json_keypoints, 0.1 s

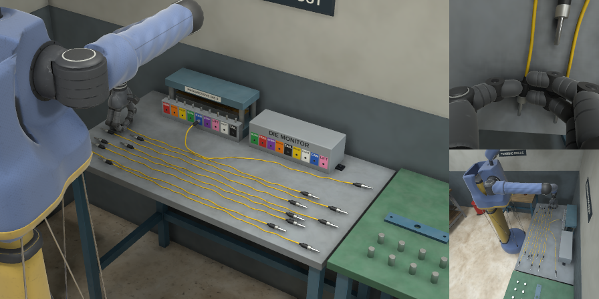R 749 106 2, -1 0 -100, -99 13 1, 4, tips 0 -14 157, 15 12 159, -15 13 160. Base. Camera -1208 -1220 1414, 76 35 -55, 41 -91 0
{"arm": {"points": [749.9, 106.4, 122.4, 761.0, 104.4, 2.3, 736.8, 107.6, 2.5], "thumb": [0.0, -14.2, 157.1], "index": [15.2, 12.1, 159.0], "middle": [-15.2, 13.2, 159.7]}, "base": [0.0, 0.0, 0.000]}

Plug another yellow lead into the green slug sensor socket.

{"arm": {"points": [751.0, 105.4, 144.4, 759.9, 103.7, 24.3, 740.1, 106.5, 24.5], "thumb": [0.0, 2.6, 146.8], "index": [15.2, -1.6, 151.4], "middle": [-15.2, -2.8, 151.1]}, "base": [0.2, 0.0, 0.000]}
